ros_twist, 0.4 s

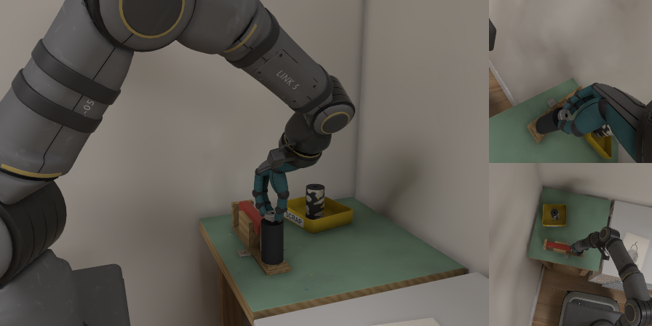R 422 176 101, 0 0 -100, -24 97 0, 18, tips 12 24 104, 20 54 105, 6 55 105. Base. Camera 166 -474 388, 30 91 -28, 95 -31 -2

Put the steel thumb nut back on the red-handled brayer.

twist: {linear: {x: 0.000, y: 0.001, z: 0.000}, angular: {x: 0.00, y: 0.00, z: -1.99}}
gripper: {position: 0.003}
thumb: {thumb_x: 0.000, thumb_y: 0.000, thumb_z: 0.000}
index: {index_x: 0.000, index_y: 0.000, index_z: 0.000}
middle: {middle_x: 0.000, middle_y: 0.000, middle_z: 0.000}
cmd_vel: {linear: {x: 0.000, y: 0.000}, angular: {z: 0.000}}
